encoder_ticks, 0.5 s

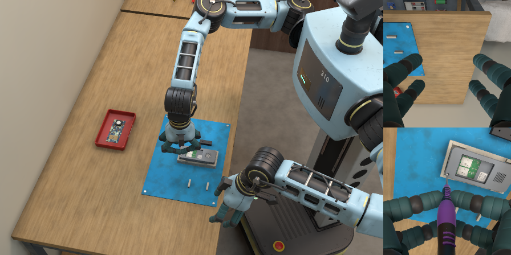R joints 101 15 -108 80 -77 77 74, 508 -30 85, 0 0 -100, -98 21 0, 3, tips 18 -10 107, 19 9 108, -19 5 109, -19 -5 109. L joints 123 67 -116 119 96 -70 -69, 479 233 178, 31 -17 -94, 49 87 0, 58, tips 19 37 131, 19 -36 131, -19 -37 131, -19 36 131. Torso joints 658. Base. Camera 707 680 1135, -19 -59 -79, -95 31 0
3200,2217,817,2955,1178,2925,2888,3,18,-10,107,19,9,108,-19,5,109,-19,-5,109,3451,2811,733,3397,3142,1256,1259,58,19,37,131,19,-36,131,-19,-37,131,-19,36,131,658,0,0,2048

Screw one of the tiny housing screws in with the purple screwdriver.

3186,2268,850,3035,1146,2945,2065,0,18,0,99,22,-6,94,-19,-13,92,-19,13,92,3452,2811,733,3397,3143,1255,1259,58,19,37,132,19,-37,131,-19,-37,131,-19,37,131,657,0,0,2048
